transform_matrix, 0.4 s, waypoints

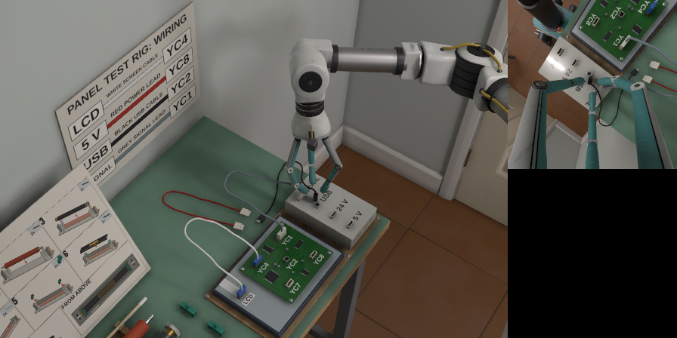R 531 -228 94, -18 18 -97, 98 -3 -19, 30, tips 0 -25 199, 17 10 200, -17 10 199. Base. Camera 172 761 1437, 29 -56 -78, -89 -46 0
matrix: 0.064 0.981 -0.183 0.531 0.983 -0.031 0.180 -0.228 0.171 -0.191 -0.967 0.094; gripper: 0.030; thumb: 0.000 -0.025 0.199; index: 0.017 0.010 0.200; middle: -0.017 0.010 0.199
base: 0.000 0.000 0.000

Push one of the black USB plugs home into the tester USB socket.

matrix: 0.002 0.983 -0.184 0.527 0.975 0.039 0.218 -0.224 0.222 -0.180 -0.958 0.076; gripper: 0.031; thumb: 0.000 -0.024 0.199; index: 0.017 0.009 0.200
